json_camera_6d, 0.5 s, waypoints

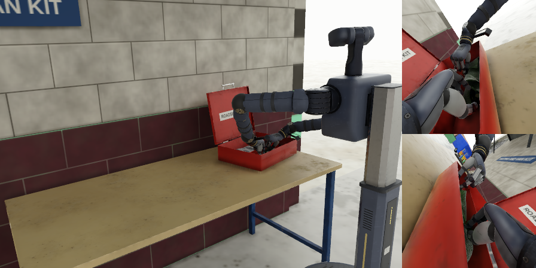R 421 112 2069, -43 85 30, -80 -21 -56, 0, tips 14 41 124, 18 52 126, 7 45 63, -10 43 56, -22 41 51. L 366 124 1927, 29 86 43, -41 52 -75, 21, tips 15 -22 124, 15 -72 125, 7 -44 74, -10 -41 66, -22 -39 59. Base. Camera 697, -4 -97 -25
{"right": {"position": [0.421, 0.112, 2.069], "rotation": [0.416, 0.478, -0.774, -0.803, -0.206, -0.559], "gripper": 0.000, "thumb": [0.014, 0.041, 0.124], "index": [0.018, 0.052, 0.126], "middle": [0.007, 0.045, 0.063], "ring": [-0.010, 0.043, 0.056], "little": [-0.022, 0.041, 0.051]}, "left": {"position": [0.366, 0.124, 1.927], "rotation": [0.867, -0.042, -0.497, -0.407, 0.517, -0.753], "gripper": 0.021, "thumb": [0.015, -0.022, 0.124], "index": [0.015, -0.072, 0.125], "middle": [0.007, -0.044, 0.074], "ring": [-0.010, -0.041, 0.066], "little": [-0.022, -0.039, 0.059]}, "base": [0.000, 0.000, 0.000]}

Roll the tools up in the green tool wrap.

{"right": {"position": [0.422, 0.114, 2.070], "rotation": [0.416, 0.476, -0.775, -0.804, -0.206, -0.558], "gripper": 0.000, "thumb": [0.017, 0.058, 0.117], "index": [0.020, 0.033, 0.118], "middle": [0.007, 0.045, 0.063], "ring": [-0.011, 0.042, 0.056], "little": [-0.021, 0.041, 0.052]}, "left": {"position": [0.370, 0.113, 1.932], "rotation": [0.855, -0.026, -0.517, -0.361, 0.686, -0.632], "gripper": 0.025, "thumb": [0.015, -0.020, 0.124], "index": [0.015, -0.074, 0.125], "middle": [0.007, -0.044, 0.074], "ring": [-0.010, -0.040, 0.066], "little": [-0.021, -0.039, 0.059]}, "base": [0.000, 0.000, 0.000]}
